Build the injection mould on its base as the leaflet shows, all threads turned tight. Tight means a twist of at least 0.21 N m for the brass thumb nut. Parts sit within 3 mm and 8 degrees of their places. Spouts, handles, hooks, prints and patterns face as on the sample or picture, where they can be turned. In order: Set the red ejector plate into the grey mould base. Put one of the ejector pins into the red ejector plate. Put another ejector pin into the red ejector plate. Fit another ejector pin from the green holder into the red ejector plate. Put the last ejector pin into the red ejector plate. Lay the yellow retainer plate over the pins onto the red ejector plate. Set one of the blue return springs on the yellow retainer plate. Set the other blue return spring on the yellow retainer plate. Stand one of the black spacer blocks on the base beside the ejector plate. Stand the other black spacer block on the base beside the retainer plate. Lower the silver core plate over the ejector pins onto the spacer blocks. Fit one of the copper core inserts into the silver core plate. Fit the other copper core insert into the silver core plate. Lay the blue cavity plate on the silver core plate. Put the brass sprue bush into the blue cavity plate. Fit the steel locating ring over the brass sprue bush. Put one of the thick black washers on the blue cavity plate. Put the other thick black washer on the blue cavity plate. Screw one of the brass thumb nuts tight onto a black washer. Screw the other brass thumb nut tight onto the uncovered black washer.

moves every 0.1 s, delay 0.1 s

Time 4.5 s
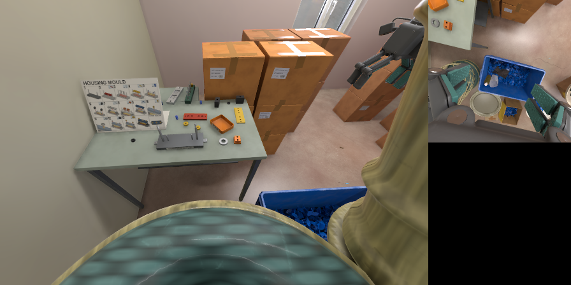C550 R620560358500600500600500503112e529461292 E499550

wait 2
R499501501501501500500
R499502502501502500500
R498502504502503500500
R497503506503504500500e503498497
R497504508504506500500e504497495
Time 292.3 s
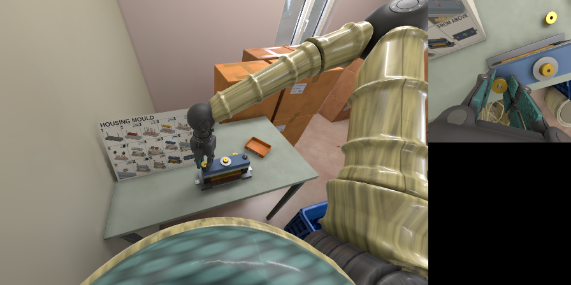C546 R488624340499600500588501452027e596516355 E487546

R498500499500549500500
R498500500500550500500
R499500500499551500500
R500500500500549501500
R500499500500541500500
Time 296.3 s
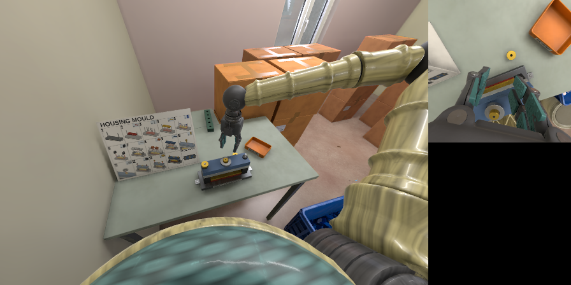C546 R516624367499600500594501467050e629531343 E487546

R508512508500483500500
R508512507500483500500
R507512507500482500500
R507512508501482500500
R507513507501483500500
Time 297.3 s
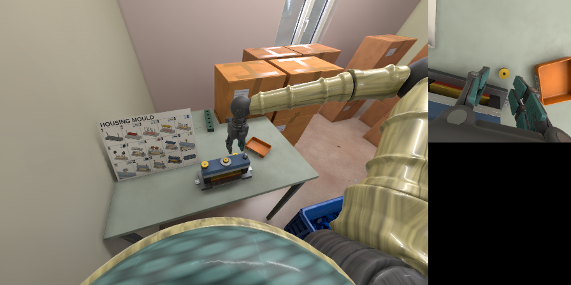C546 R525638375500600500594500534050e634542343 E487546

R503511503500487500500
R502511502500491500500
R501509501501494500500
R501506500
R500503499
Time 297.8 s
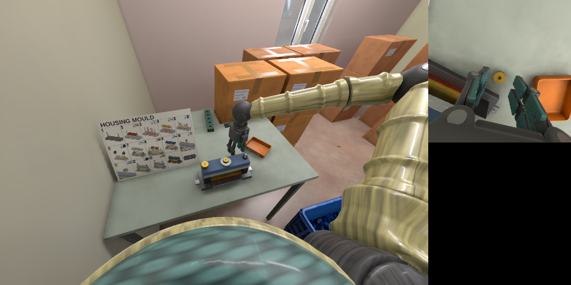C546 R526644377500600500586500551050e634545344 E487546

R499501500500500500500
R499500500
hold
hold
R500503500
R499506500
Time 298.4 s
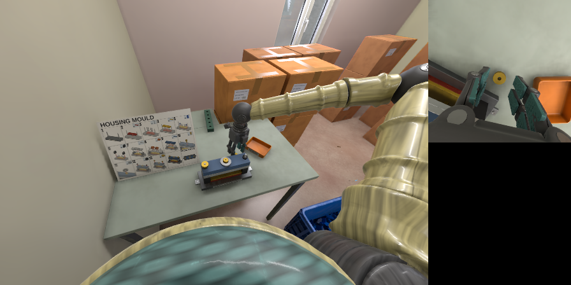C546 R526645376500600500586500551050e634545344 E487546

R499510500
R500513500
R500514499
R500512499
R499509500
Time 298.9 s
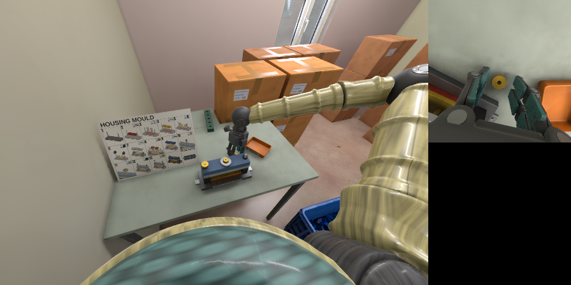C546 R526652376500600500586500551050e633548346 E487546

R499505500
hold
hold
hold
R500500500500500500469
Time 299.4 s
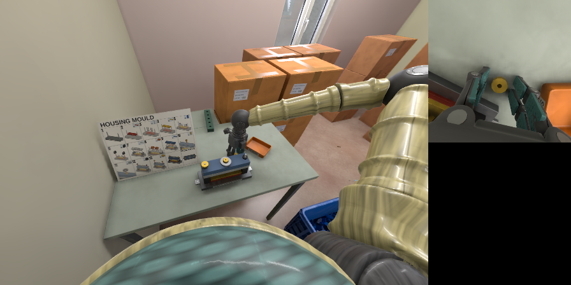C546 R526654377500600500586500551050e633548347 E487546

hold
hold
hold
hold
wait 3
R499495499
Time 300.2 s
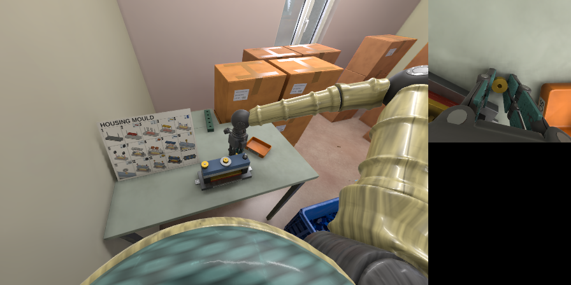C546 R526654377500600500586500551027e633548347 E487546

R500490498500502500500
R501481496500505500500
R502471494500507500490
R503462491500510500500
R505457487499513500500e514489482
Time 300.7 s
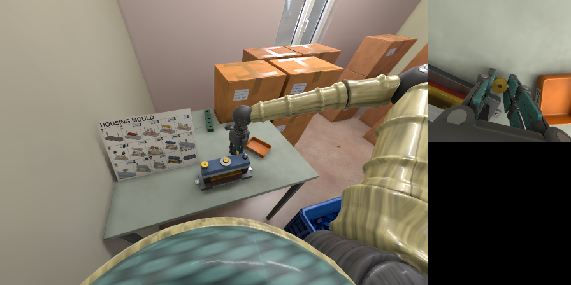C546 R527643374499600500590500544027e637543342 E487546

R506457484499514500500e515490481
R507458483500515499500e514489481
R507463482500515499500
R505467483499515500500
R505473483499516500500
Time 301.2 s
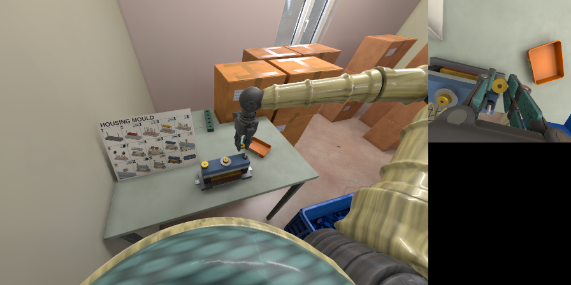C546 R530623367500600501598500520027e643539333 E487546

R505479484499516499500
R503488485500515499500
R501496488500514500500
R501503491500511500500
R501507494499507500500
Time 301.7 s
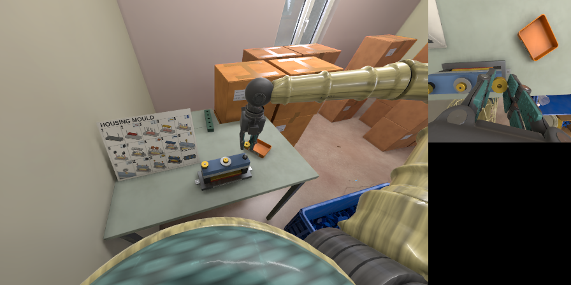C546 R533614358500600501600500492027e647536327 E487546

R500507497500504500500
R499505499500502500500
hold
hold
R500500500
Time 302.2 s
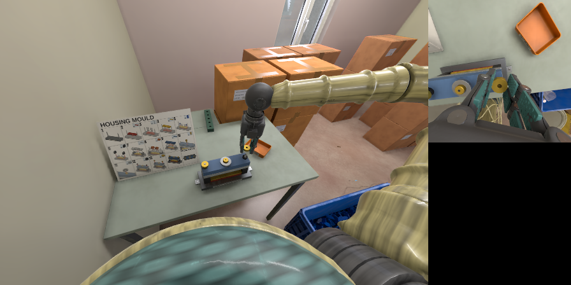C546 R533617357500600500599500484027e648537327 E487546

hold
hold
R499500497
R499500494
R498502493
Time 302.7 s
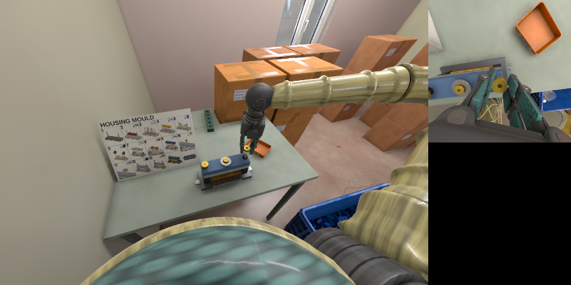C546 R533617356500600500599500484027e648537327 E487546

R498504492
R499505493
R499506495
R499506497
R500505499
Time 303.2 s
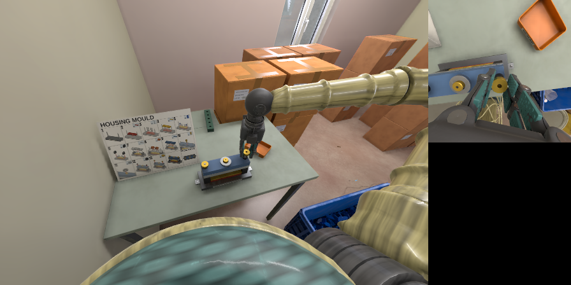C546 R532620353500600500599500484027e648538327 E487546

R500503500
R500502500
hold
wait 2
R500500499
R500501499
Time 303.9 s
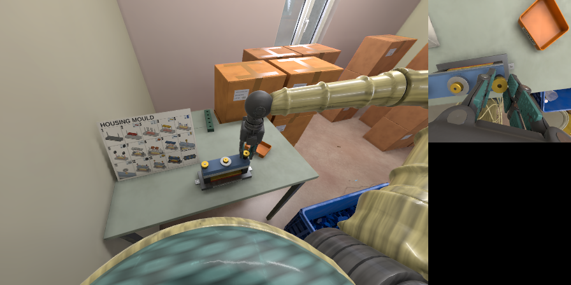C546 R533621353500600500599500484027e648538328 E487546

R500503500
R500504500
R500503500
R500502499
R501502499
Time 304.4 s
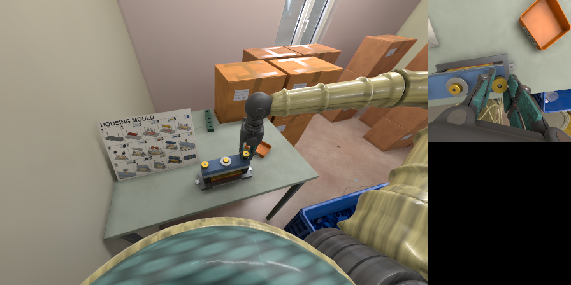C546 R532623353499600500599501484027e647538328 E487546

R500502499
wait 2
R500501500500511500500
R500501500500524500500
R500501500500536499500
R499500500500545499500e499496501
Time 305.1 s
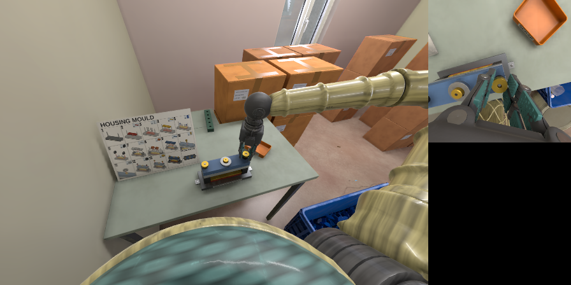C546 R532623353500600500592500461027e647537328 E487546

R499500500500550500500
R499500500500551500500
R499500500500551499500
R499500500500550499500
R499500500500550500500
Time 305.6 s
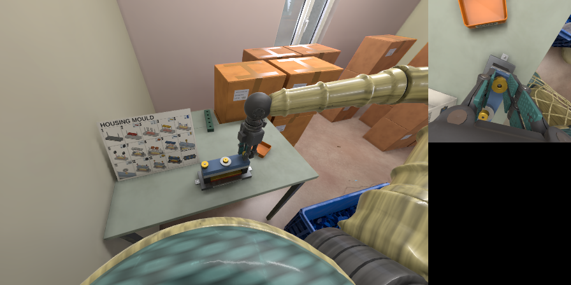C546 R532623353500600500522500402027e646534327 E487546

R499500500500550500500e496495500
R499500500500550499500
R499500501500551500500
R499500501500551500500
R499500501500550499500
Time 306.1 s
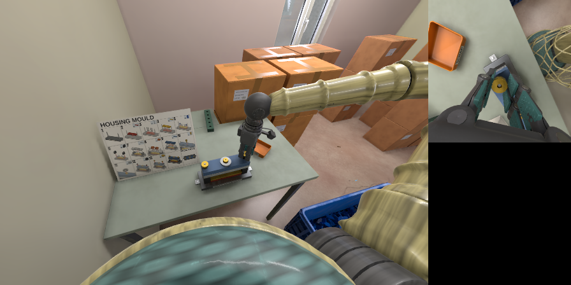C546 R532623353500600500440500420027e645531327 E487546

R499500501499550500500e497493499
R499500501500550500500
R500500501500550499500
R500500501500550500500e496492498
R500500501500550500500
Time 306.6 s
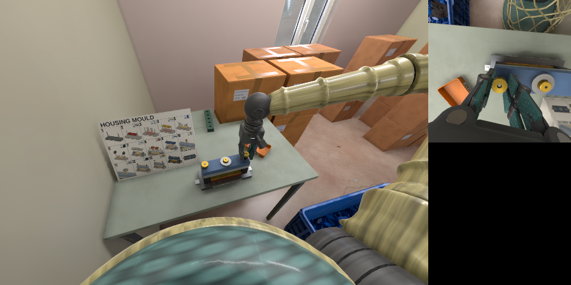C546 R532623353500600500401500512027e643525325 E487546

R500500501499551499500
R500500501499550499500e496491499
R501500501500551500500
R501500501500549500500
R501500501499540499500
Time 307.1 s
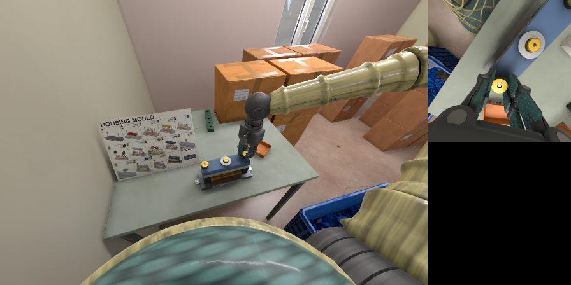C546 R532623353499600500445500584027e641520324 E487546

R501500501499529499500
R501500500499516500500
hold
hold
R500501500500500499515
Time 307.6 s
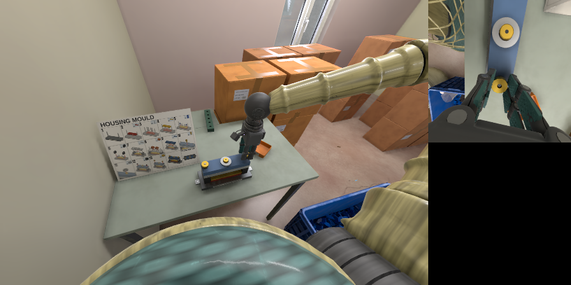C546 R532623353499600500488500599027e639516323 E487546

hold
R501500500499499500500
R500499500
R500499500500498500500
R499500500500488500500
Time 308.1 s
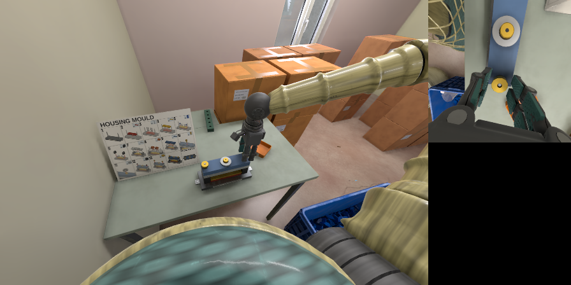C546 R532623353500600500488500599042e638516324 E487546

R499500500500477500500e505509503
R500500500500464500500
R500500500500454500500
R499500499500450500500
R499500499500449500500e506514503
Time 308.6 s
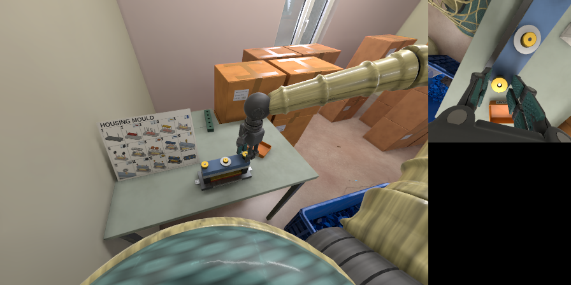C546 R532623353500600500440500580042e640520325 E487546

R500500500500449500500
R500500500499449500500
R499499500499449501500
R499500500500449501500
R500500500500449500500e505513503
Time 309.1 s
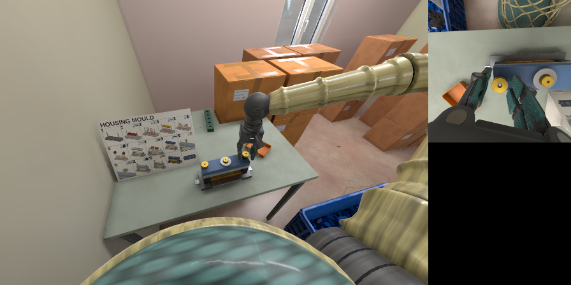C546 R532623353500600499401500486042e643527326 E487546

R500500500500449500500
R499500500500449500500
R499499499500450501500
R499500499500450501500
R500500500500449500500
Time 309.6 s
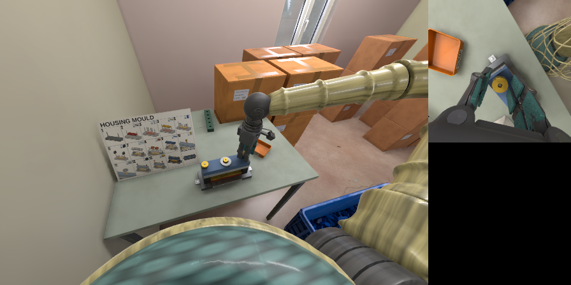C546 R532623353500600500448500415042e645531327 E487546

R500500500500449500500
R499500500500449500500
R500500500500449500500e503510502
R500500500500450500500
R500500500500450500500
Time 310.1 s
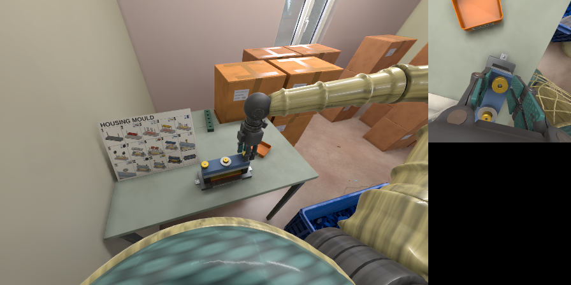C546 R532623353500600500541500409042e646535328 E487546

R499500499500449500500
R499499499500449500500
R500499500500449500500
R500500500500449500500e503509501
R499500500500449500500
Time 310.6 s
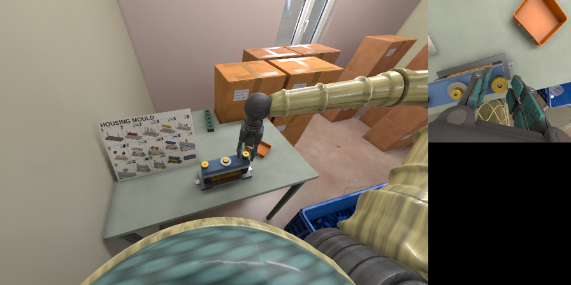C546 R532623353500600500598500482042e647538328 E487546

R499500500499450500500
R499500500500458500500
R500500500500468500500
R500500499500481500500
hold
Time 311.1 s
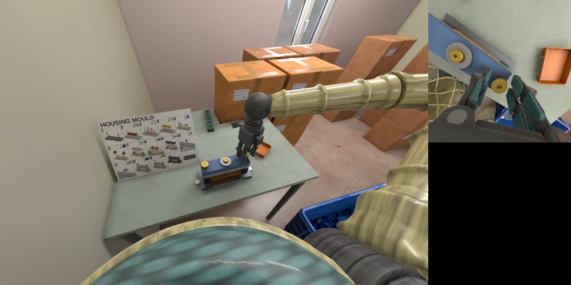C546 R532623353500600500577500564042e648541329 E487546

hold
R499499500500500500477
hold
R500500500
hold
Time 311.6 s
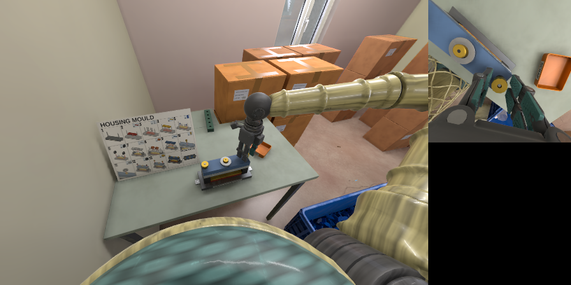C546 R532623353500600500575500566028e648541329 E487546

R500500500500501500500
R500500500500509500500
R500500500500521500500
R500500500500534500500
R500500500500544499500e499498501
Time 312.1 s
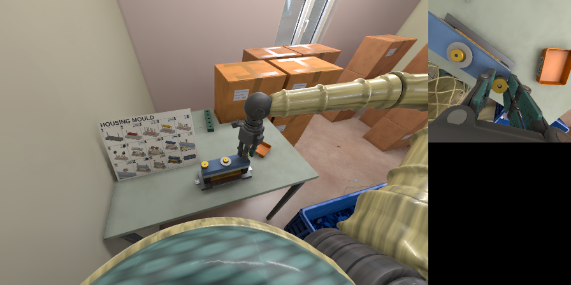C546 R532623353499600500584501553027e648541329 E487546

R500500500500549499500
R500500500500551500500
R500500500500552499500
R500500500500551499500
R499500500500551499500
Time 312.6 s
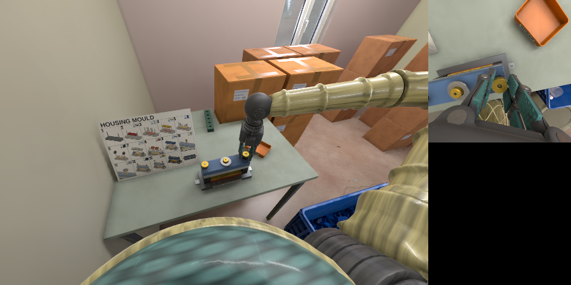C546 R532623353500600500594500466027e647538328 E487546

R499500500500551499500e498496501
R499500500500551499500
R499500500500551499500
R499500500500552499500
R499500500500551500500
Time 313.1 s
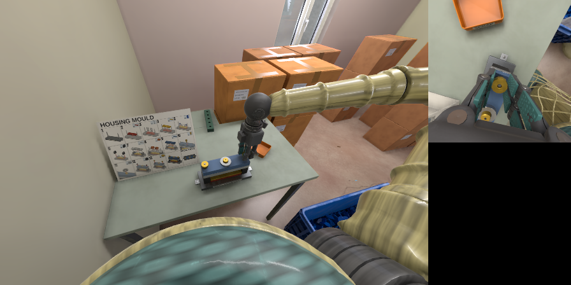C546 R532623353500600500525500403027e646535328 E487546

R499500500499551500500
R499500500499551499500
R499500501499551500500e497494500
R499501501500551500500
R499501501500551500500
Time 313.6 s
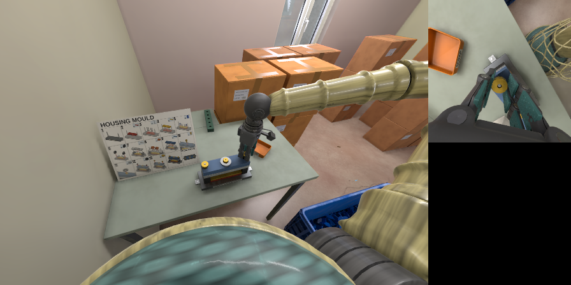C546 R532623353500600500433500425027e645531327 E487546

R499500501500551500500
R499500501500551500500e496494499
R499500501500551500500
R499500501500551500500
R499500501500551500500
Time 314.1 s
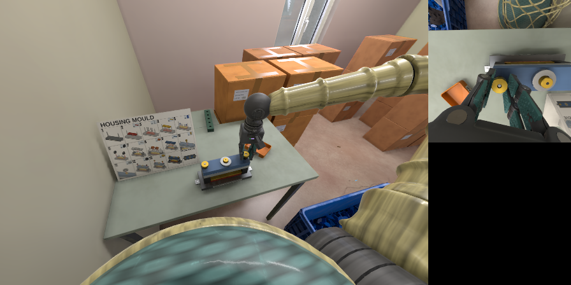C546 R532623353500600500403500523027e642524326 E487546

R500500501500550500500
R500500501500550500500e495491498
R500500500500551500500
R500500500500545500500
R500500500499535500500
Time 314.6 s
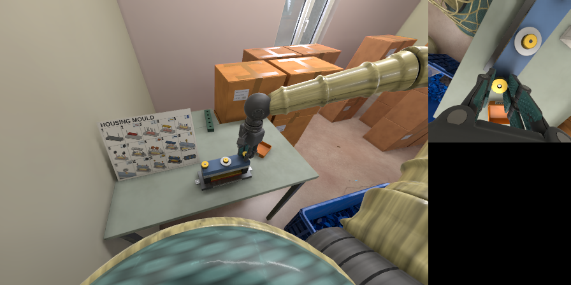C546 R532623353499600500454500589027e640520325 E487546

R500500500500521500500e498497499
R500500500500509500500
hold
hold
R500500500500500500515
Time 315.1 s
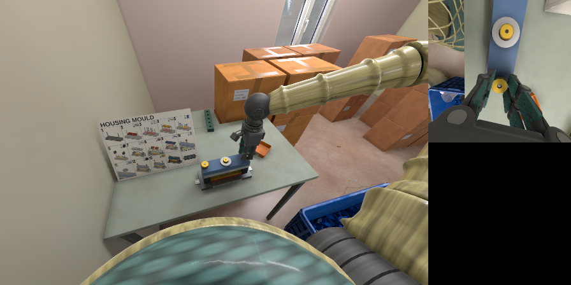C546 R532623353499600500488500599027e639517324 E487546

hold
hold
hold
R499500499500497500500
R499500500500487500500
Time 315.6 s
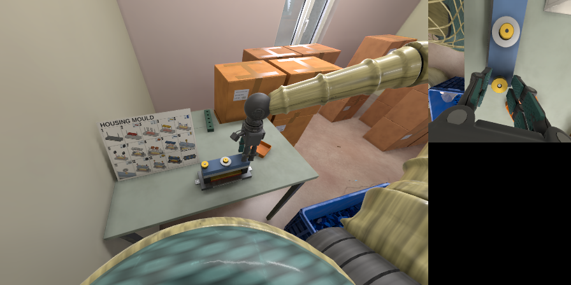C546 R532623353499600500488500599042e639517324 E487546

R500500500500475500500
R500500500500463500500
R499500500500454500500e505513504
R500500500500449500500
R500500500500449500500
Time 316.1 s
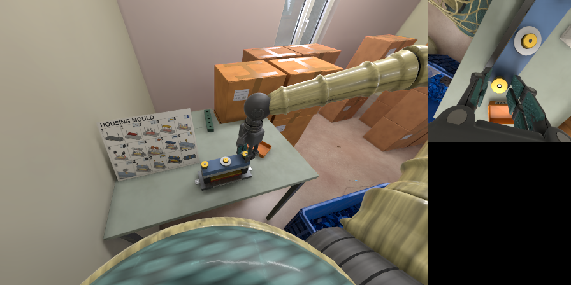C546 R532623353500600500439500579042e641521325 E487546

R500500500500449500500
R499500500500449500500e505512503
R499500500500449500500
R500500500500449500500
R500499499500449500500
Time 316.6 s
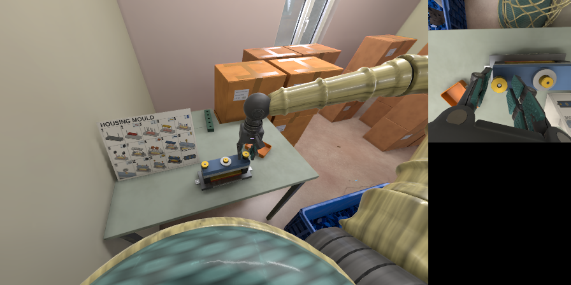C546 R532623353500600500400500493042e643527326 E487546

R499499499500449500500
R500500500500449500500e504511502
R500501500499450500500
R500500500499449500500
R499500500500449501500
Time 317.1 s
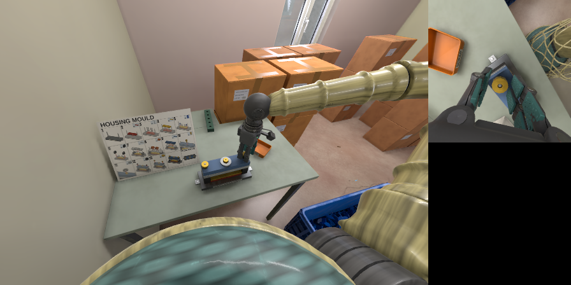C546 R532623353500600499458500409042e645532327 E487546

R499499500500450501500
R500500500500449500500e503509502
R500500500500449500500
R499500500500449500500
R499500499500449500500
